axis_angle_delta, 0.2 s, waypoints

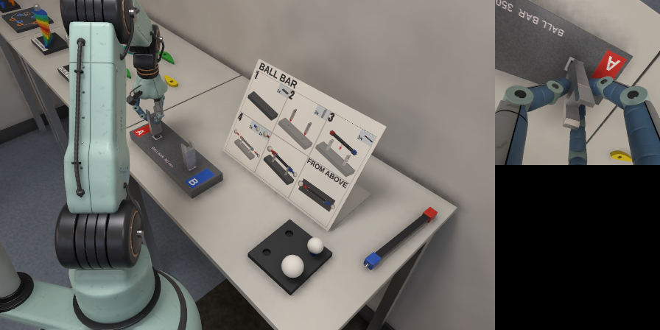R 498 155 106, -1 7 -100, 64 77 5, 17, tips 0 -17 147, 14 8 146, -14 9 146. Base. Camera -358 -337 820, 70 16 -70, 23 -97 0

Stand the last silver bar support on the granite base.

position: 0.0 -0.1 -0.5; gripper: 0.2; thumb: 0.0 0.8 -0.3; index: 0.0 -0.4 -0.1; middle: 0.4 -0.8 -0.3
base: 0.0 0.0 0.0
